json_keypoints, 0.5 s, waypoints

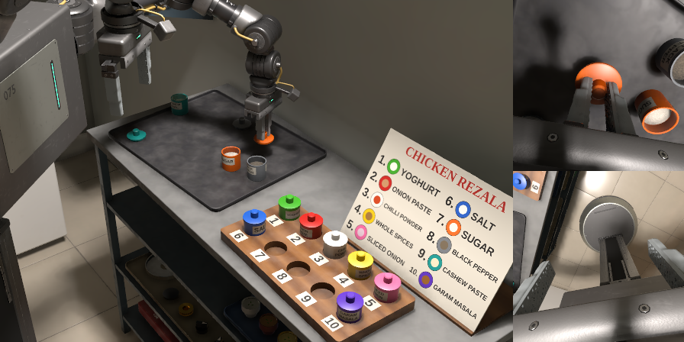R 315 25 498, 0 0 -100, 0 -100 0, 110. L 385 637 73, 0 0 -100, -31 -95 -1, 16. Base. Camera 847 -1033 1110, -23 80 -56, 96 28 0
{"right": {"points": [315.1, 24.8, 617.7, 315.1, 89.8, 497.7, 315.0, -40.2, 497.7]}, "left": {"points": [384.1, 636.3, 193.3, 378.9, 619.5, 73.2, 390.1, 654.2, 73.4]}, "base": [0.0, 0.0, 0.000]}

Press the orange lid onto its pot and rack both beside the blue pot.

{"right": {"points": [315.6, 24.6, 617.5, 315.7, 89.6, 497.6, 315.5, -40.4, 497.5]}, "left": {"points": [319.5, 555.3, 237.5, 316.2, 545.8, 117.5, 322.5, 565.2, 117.5]}}
